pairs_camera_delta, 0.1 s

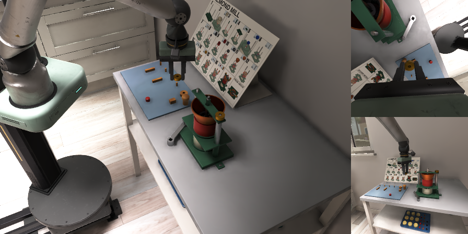R 6 -137 1013, 1 70 71, -100 2 -1, 25. Camera 806, -1 -71 -71

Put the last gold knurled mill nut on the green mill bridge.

position x=+30 y=+9 z=-50 rotation rx=-0.2 ry=-11.0 rz=-11.0 grip=-24
